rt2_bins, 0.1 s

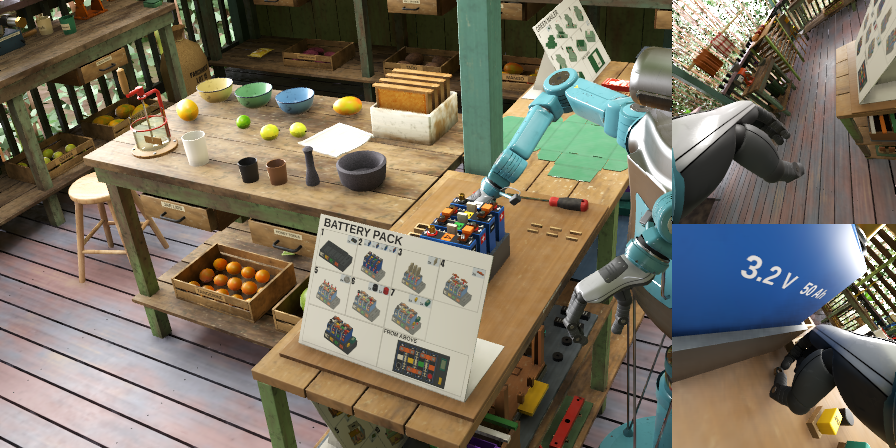R 446 -378 875, 0 -1 -100, 99 -16 0, 1, tips 18 34 107, 18 57 108, 6 44 66. L 449 431 1195, 0 0 -100, -100 -1 0, 43, tips 15 -18 125, 21 -76 126, 5 -76 126. Base. Camera 882 1382 2036, -4 -86 -51, -98 12 -12

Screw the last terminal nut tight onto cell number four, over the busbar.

0 128 128 139 128 128 128 255 128 128 128 128 128 128 128 128 127 128 128 128 128 128 128 141 128 128 128 128 128 128 128 128 128 128 128 128
